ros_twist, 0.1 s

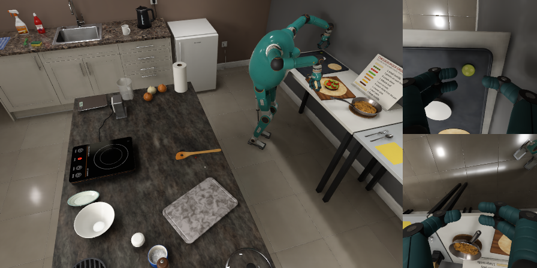R 409 -377 1051, 20 -6 -98, -61 77 -17, 26, tips 0 -22 129, 12 21 131, -12 21 131. L 319 715 913, 1 0 -100, 73 68 1, 37, tips 0 27 129, 12 -27 130, -12 -27 131. Base. Camera 442 -2230 2151, -35 63 -69, 88 48 0

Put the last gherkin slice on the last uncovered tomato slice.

right_twist: {linear: {x: 0.000, y: 0.000, z: 0.000}, angular: {x: 0.00, y: 0.00, z: 0.00}}
right_gripper: {position: 0.026}
right_thumb: {thumb_x: 0.000, thumb_y: 0.000, thumb_z: 0.000}
right_index: {index_x: 0.000, index_y: 0.000, index_z: 0.000}
right_middle: {middle_x: 0.000, middle_y: 0.000, middle_z: 0.000}
left_twist: {linear: {x: 0.015, y: -0.018, z: -0.116}, angular: {x: 0.00, y: 0.00, z: 0.00}}
left_gripper: {position: 0.034}
left_thumb: {thumb_x: 0.000, thumb_y: 0.000, thumb_z: 0.000}
left_index: {index_x: 0.000, index_y: 0.000, index_z: 0.000}
left_middle: {middle_x: 0.000, middle_y: 0.000, middle_z: 0.000}
cmd_vel: {linear: {x: 0.000, y: 0.000}, angular: {z: 0.00}}
